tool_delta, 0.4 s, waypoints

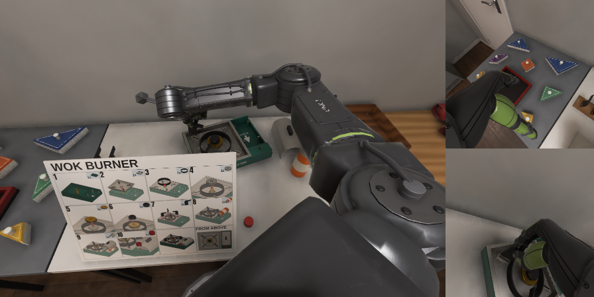R -106 483 505, 0 99 11, 32 -11 94, 0, tips 15 40 123, 24 52 125, 7 52 125, -10 42 56, -22 41 51. L -614 293 208, 35 91 21, 88 -25 -40, 96, tips 15 12 123, 21 -106 124, 4 -106 125, -13 -107 122, -28 -104 102. Base. Head -36 51. Camera 614, 0 78 63, 100 0 0

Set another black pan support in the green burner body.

R498501507500499510500t506542473i494478488m497478486r500501499l500500500 L500500500t500500500 B500500500
